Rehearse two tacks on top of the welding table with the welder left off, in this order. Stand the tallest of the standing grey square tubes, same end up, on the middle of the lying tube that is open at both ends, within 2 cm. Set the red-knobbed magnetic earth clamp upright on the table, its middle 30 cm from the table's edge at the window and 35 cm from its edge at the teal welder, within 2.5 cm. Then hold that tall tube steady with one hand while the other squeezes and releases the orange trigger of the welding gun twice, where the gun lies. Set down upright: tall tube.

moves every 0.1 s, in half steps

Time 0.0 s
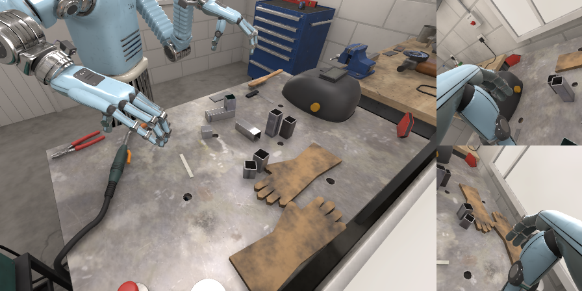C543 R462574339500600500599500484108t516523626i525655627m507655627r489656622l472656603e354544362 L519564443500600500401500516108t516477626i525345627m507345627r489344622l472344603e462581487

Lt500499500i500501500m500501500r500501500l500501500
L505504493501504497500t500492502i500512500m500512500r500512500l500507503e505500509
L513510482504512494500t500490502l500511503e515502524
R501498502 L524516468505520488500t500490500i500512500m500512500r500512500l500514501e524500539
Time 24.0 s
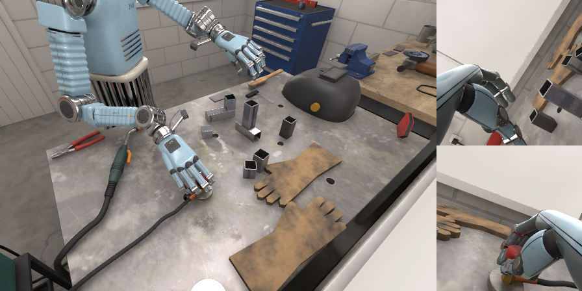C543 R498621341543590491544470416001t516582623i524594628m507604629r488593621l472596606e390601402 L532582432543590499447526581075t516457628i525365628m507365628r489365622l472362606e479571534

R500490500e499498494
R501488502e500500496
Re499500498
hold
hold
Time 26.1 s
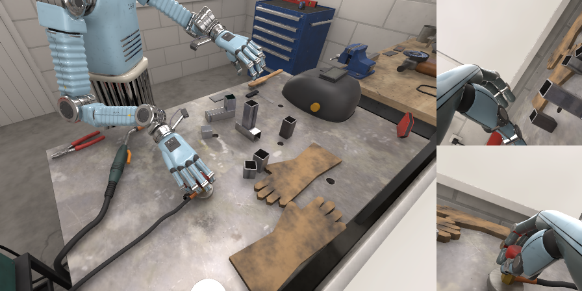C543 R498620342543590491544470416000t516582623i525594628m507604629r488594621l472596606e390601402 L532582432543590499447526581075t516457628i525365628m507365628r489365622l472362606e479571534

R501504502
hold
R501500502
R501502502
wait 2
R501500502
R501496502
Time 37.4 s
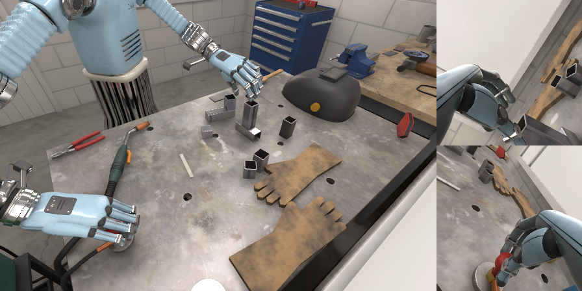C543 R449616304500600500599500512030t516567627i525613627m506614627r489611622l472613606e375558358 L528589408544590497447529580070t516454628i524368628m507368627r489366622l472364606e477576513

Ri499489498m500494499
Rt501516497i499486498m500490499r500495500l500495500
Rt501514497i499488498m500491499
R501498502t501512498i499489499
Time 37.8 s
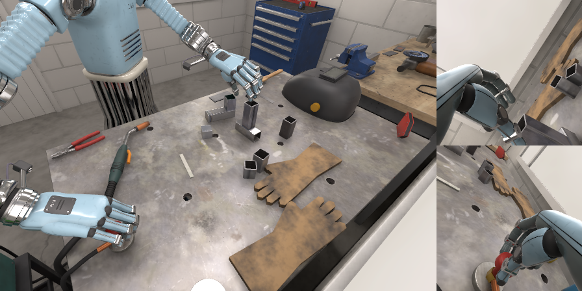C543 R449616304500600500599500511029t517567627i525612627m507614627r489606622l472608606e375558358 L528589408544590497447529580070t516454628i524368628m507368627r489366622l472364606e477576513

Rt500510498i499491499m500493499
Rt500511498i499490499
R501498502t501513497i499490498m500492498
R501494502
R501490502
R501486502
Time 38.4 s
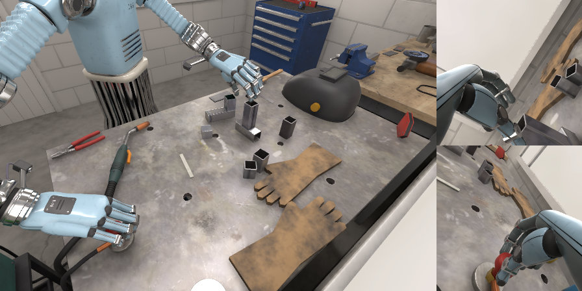C543 R449615304500600500599500511029t517567626i525612627m507613627r489606622l472608606e374558358 L528589408544590497447529580070t516454628i524368628m507368627r489366622l472364606e477576513

Rt501515497i498489498
Rt501516497i498488498m499491498
R502492499
hold
R501498502t500514497i499489498
hold
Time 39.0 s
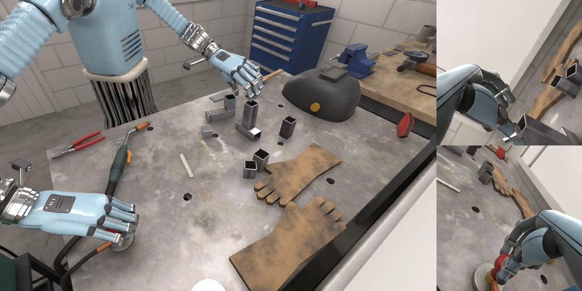C543 R449615304500600500599500512027t517568626i525611627m506613627r489606622l472608606e374558358 L528589408544590497447529580070t516454628i524368628m507368627r489366622l472364606e477576513

hold
R500498500
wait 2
R501498502
hold
Rt501513497i499490498m501492498
Rt500506499i499495499m500496499
Rt500500501i500501500m499500500
Rt500498500i500503500m499502500r500503500l500503500
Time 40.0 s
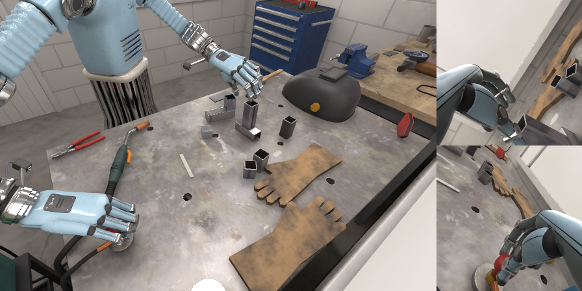C543 R449615304500600500599500511028t516567626i525611627m506613627r489606622l472608606e374558358 L528589408544590497447529580070t516454628i524368628m507368627r489366622l472364606e477576513

Rt500496500i500504500m500504500r500505500l500505500
R498500501t500488501i500512500m501511500r500517500l500514499
Rt500484501i500512500m501512500r500518500l500518500
Rt500488501m501507500
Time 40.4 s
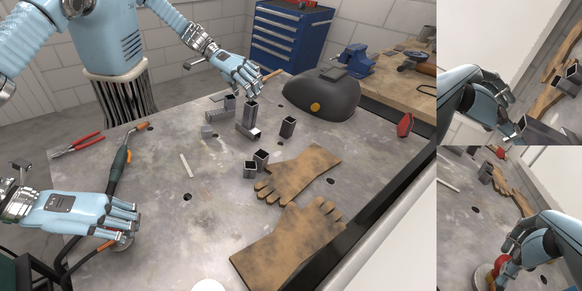C543 R449615304500600500599500512051t516556628i525622628m506623628r489621623l472622606e374558358 L528589408544590497447529580070t516454628i524368628m507368627r489366622l472364606e477576513

Rt500496500
Rt500501500
hold
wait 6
R500498500499504498500
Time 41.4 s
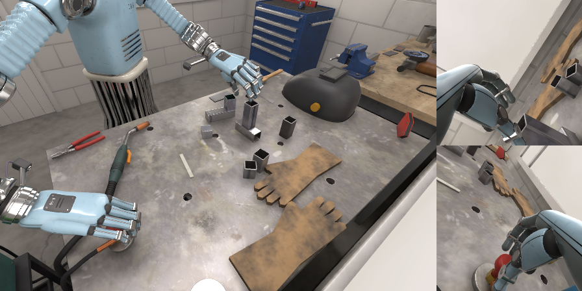C543 R449615304500600500599500512057t516552628i525625627m507625628r489626622l472629607e374558358 L528589408544590497447529580070t516454628i524368628m507368627r489366622l472364606e477576513

R500496500499510494500
R500498500499516489500
R498500501498518487500
R496504502500518487500
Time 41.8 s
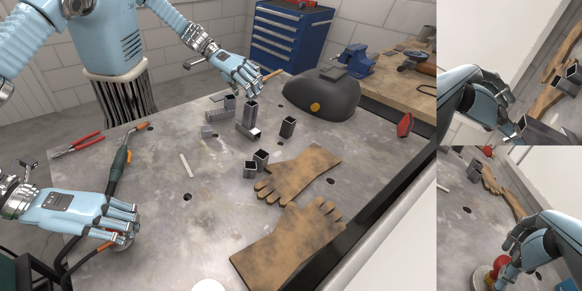C543 R449614304507600499600493501057t516552628i525625627m507625628r489626622l472629607e369561361 L528589408544590497447529580070t516454628i524368628m507368627r489366622l472364606e477576513

R496504502500518487500
R496504502500518487500
R497504504498520487500
R496504502498520487500
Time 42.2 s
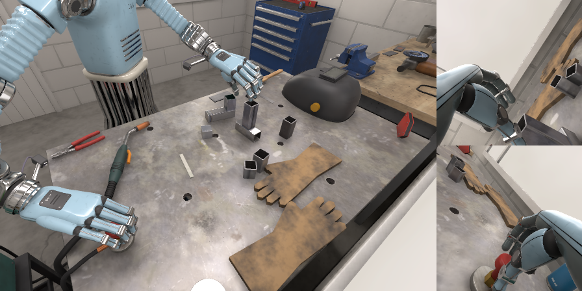C543 R449615304516599497598484486057t516552628i525625627m507625628r489626622l472629607e363566367 L528589408544590497447529580070t516454628i524368628m507368627r489366622l472364606e477576513

R497504504500518487500
R497514504499514489500
R499526503499508494500
R501524502
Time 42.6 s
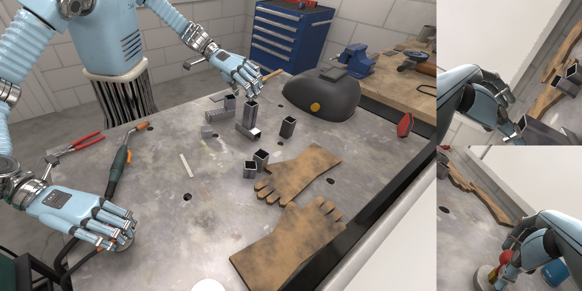C543 R448619304523597494594476476057t516552628i525625627m507625628r489626622l472629607e361572373 L528589408544590497447529580070t516454628i524368628m507368627r489366622l472364606e477576513

R500512500
hold
hold
Rt500501500i500499500m500499500r500499500l500499500
Rt500505500i500495500m500495500r500495500l500496500
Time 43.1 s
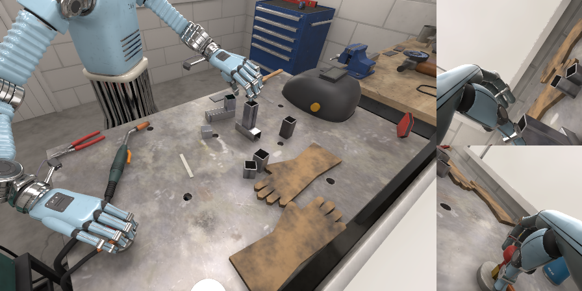C543 R448620304523597494594476476056t516552628i525625627m507625628r489626622l472629607e361573373 L528589408544590497447529580070t516454628i524368628m507368627r489366622l472364606e477576513

hold
Rt500505500i500495500m500495500r500495500l500495500
Rt500504500i500495500m500495500r500495500l501495500
Rt500504500i500495500m500495500r500495500l501495500
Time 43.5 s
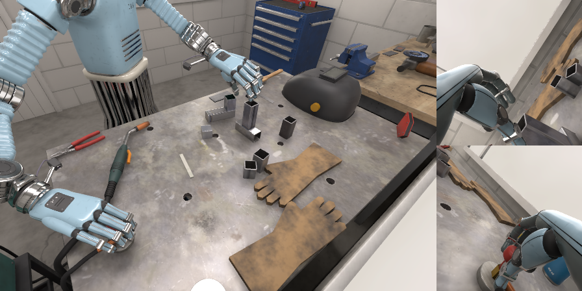C543 R448620304523597494594476476044t516558628i525619627m507619628r489620622l472622606e361572373 L528589408544590497447529580070t516454628i524368628m507368627r489366622l472364606e477576513

Rt500503499i500495500m500495500r500495500l500495500
Rt500503499i500495500m500495500r500495500l500496500
Rt500503499i500495500m500495500r500495500l500496500
Rt500499500i500495500m500495500r500495500l500495500
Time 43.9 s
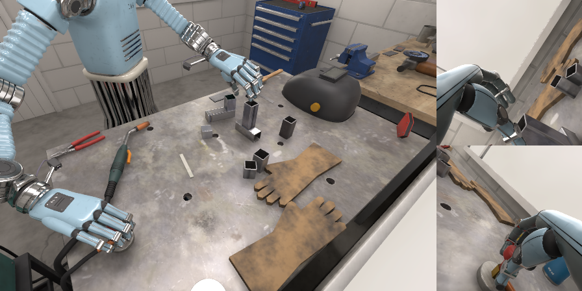C543 R448620304523597494594476476034t517562627i525612627m507612628r489613622l473617606e361572373 L528589408544590497447529580070t516454628i524368628m507368627r489366622l472364606e477576513

Ri500495500m500495500r500495500l500495500
Ri500495500m500495499r500495500l500495500
Ri500495500m500495500r500495500l500495500
Ri500494500m500495500r500495500l500495500
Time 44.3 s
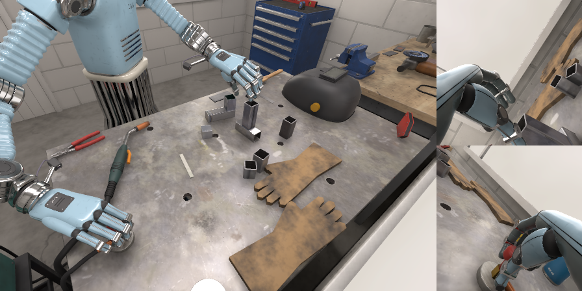C543 R449620304523597494594476476029t516560627i525605628m507606628r489606622l472609606e361572373 L528589408544590497447529580070t516454628i524368628m507368627r489366622l472364606e477576513

Ri499494500m500495500r500495500l500495500
Ri499500500m500494500r500495500l500495500
Rt500505500i499498499m500499499r500495500l500494500
R499500503t500513499i499494498m500497498
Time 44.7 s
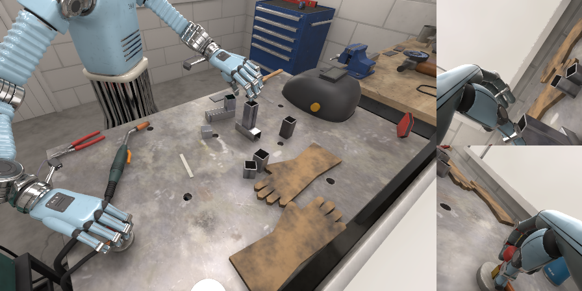C543 R449620304523597494594476476022t517565629i524602627m507604628r489600623l472602606e362572373 L528589408544590497447529580070t516454628i524368628m507368627r489366622l472364606e477576513

Rt501519495i499488496m500495497
Rt501515496i499489497m500494498
Rt501516495i498484497m499487498r500495500l500495500 L499498503
R498496501t501513496i498486497r500491500l500492500
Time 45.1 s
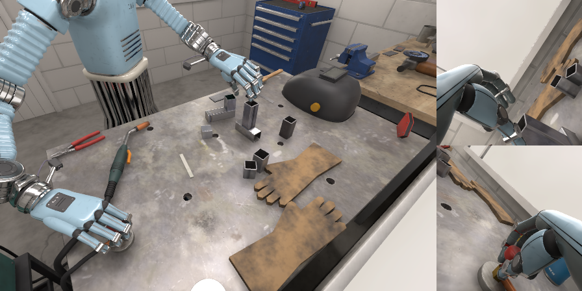C543 R449621305523597494594476476008t516575627i525596627m506603628r489596623l472598607e362573373 L528589408544590497447529580070t516454628i524368628m507368627r489366622l472364606e477576513

Rt500509498i498489498
Rt501512497i498489497
R495496498498500496500t502516495i497488496m500486496
R490492498495500487500t502518494
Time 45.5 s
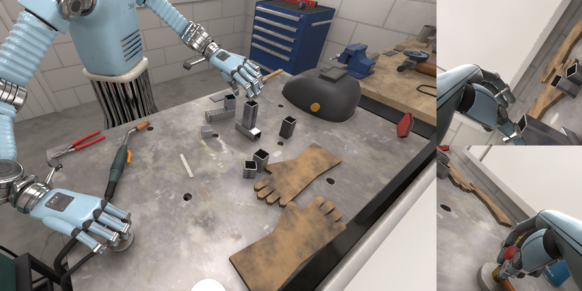C543 R449620305527596493593472477007t516576627i525596628m506602629r489590622l472593607e362574374 L528589408544590497447529580070t516454628i524368628m507368627r489366622l472364606e477576513

R486490498496502479500i497487495
R484486499496502479500t502514495m500485495
R482482500494502479500i497486494 L496498500
R479478502494502476500
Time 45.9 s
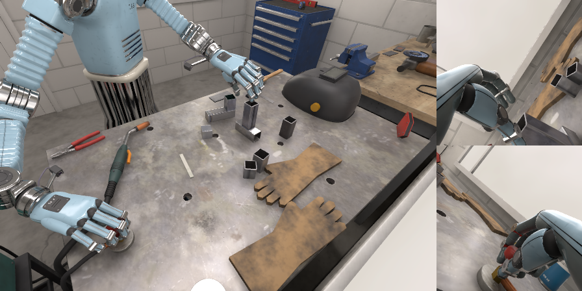C543 R448620305538592490589461478007t516577627i525597629m507603630r489590623l472593607e364581380 L529589408544590498447528580070t516454628i524368628m507368627r489366622l472364606e477576513

R474474502495500473500t501515494i496481493m499481494
R470470502494500471500t502517490
R468466503493502468500
R463464503493502465500
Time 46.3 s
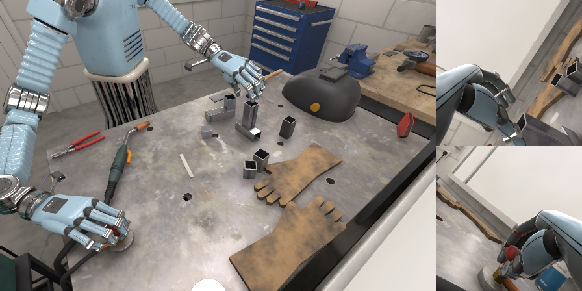C543 R448621305549586487584449480008t515577625i524600631m508605633r489592623l472593607e368585383 L530590408544590498447528580070t516454628i524368628m507368627r489366622l472364606e477576513

R463460503494502467500
R463458503t503515493r500498499
R463458503t503513495i497478491m498479491
R463458503t502510496i498480492m498481491
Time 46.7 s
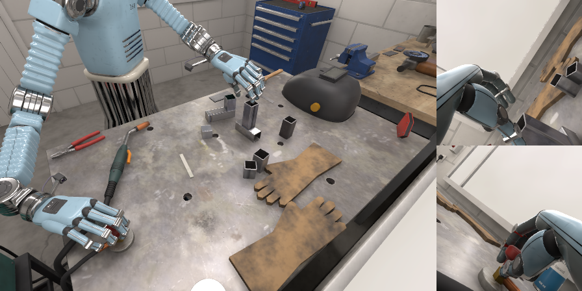C543 R448621305552584486582446480008t515578625i525600632m508605634r489592623l472593607e369587384 L530590407544590498447528580070t516454628i524368628m507368627r489366622l472364606e476576513

R463458503t502507498i498482493m498482492
R465460502495500473500t501505499i497485494m498482492
R467464501493502468500t501502500i496490496m498483492
R469464500493502468500
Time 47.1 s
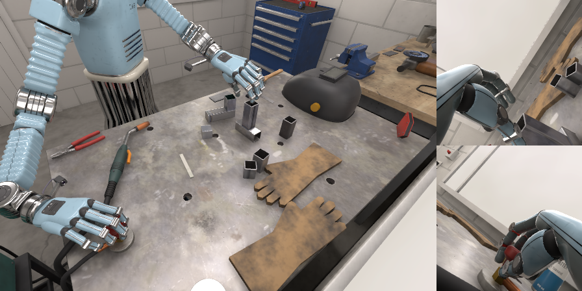C543 R448621305558580485578440481009t515577626i528598631m507607636r489592623l472593607e372588384 L529590407544590498447528580070t516454628i524368628m507368627r489366622l472364606e476576513

hold
R470462499 L491494505499500498500
L492494506
Rt501504498i496487494
R474456498496504484500
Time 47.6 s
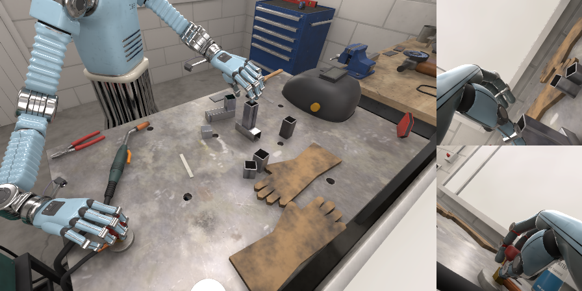C543 R448621305559580486577439481010t515576626i528598631m507608637r489592623l472593607e373588384 L529590407544590497447528580070t516454628i524368628m507368627r489366622l472364606e476576513

R479448497497504490500t501505498m499480489e479492502
R480446497497502490500e479492502
R479446497t502507498i496488495e490498503
hold
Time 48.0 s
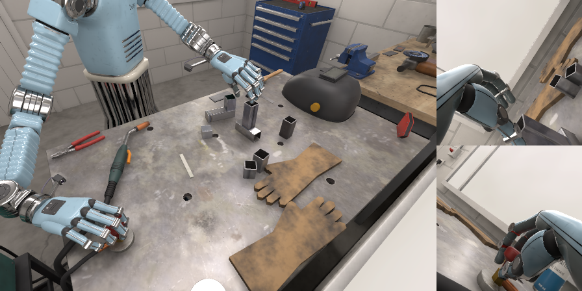C543 R448620305555583487580444481008t515575626i528595630m507605636r489590623l472593607e370587383 L529590407544590498447528580070t516454628i524368628m507368627r489366622l472364606e476576513

Rt502509497m499482490
hold
R483444497t501510496i495488494
R492438497
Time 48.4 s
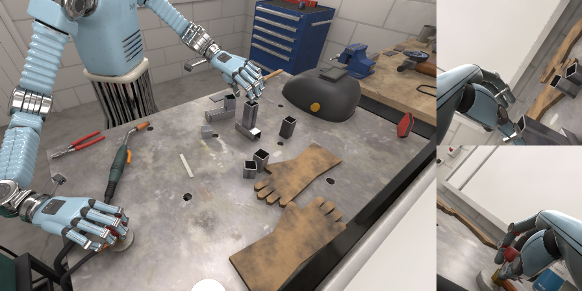C543 R448620305554583487580444480008t516574626i528594630m508604636r489589623l472593607e370586383 L529590407544590497447528580070t516454628i524368628m507368627r489366622l472364606e476576513

R494434496
R492436497t502513495i495488494m498483489
R491436496
R491436496
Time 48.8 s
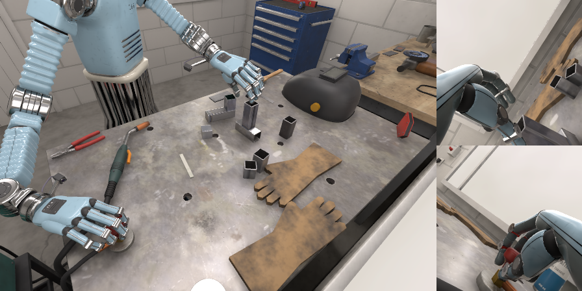C543 R449620305554583487581444480008t515574626i527593630m507603635r489589622l472593607e369586383 L529590407544590497447528580070t516454628i524368628m507368627r489366622l472364606e476576513

R491436496t502511496i496490494m499484490
R487442496493502477500t502508497i497492495m500485490
R478450496492502475500t502505498i497493496m500486491
R470456498492504471500
